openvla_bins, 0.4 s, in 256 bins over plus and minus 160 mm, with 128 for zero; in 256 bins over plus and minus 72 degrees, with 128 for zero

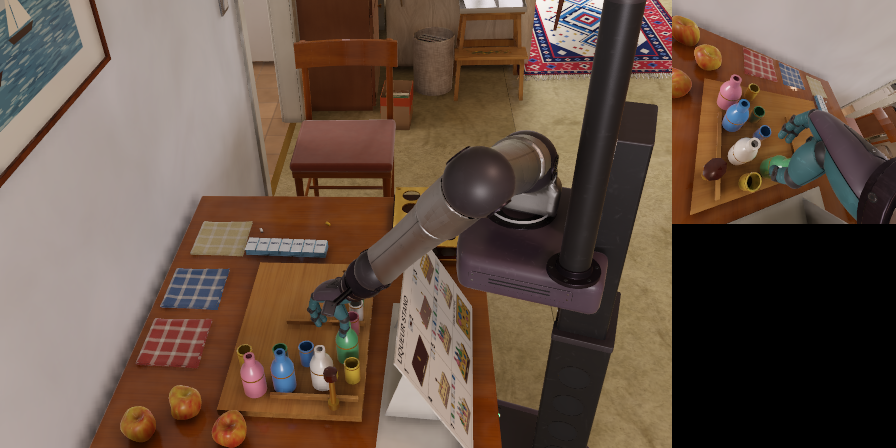R -10 212 1424, 7 79 61, -75 -36 55, 44, tips 15 17 125, 23 76 125, 7 76 125, -10 40 66, -22 39 60. Base. Camera 1200, -7 -79 -61

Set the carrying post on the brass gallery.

126 164 92 129 137 135 115 128 128 128 128 128 128 128 128 128 128 128 128 128 128 128 128 128 128
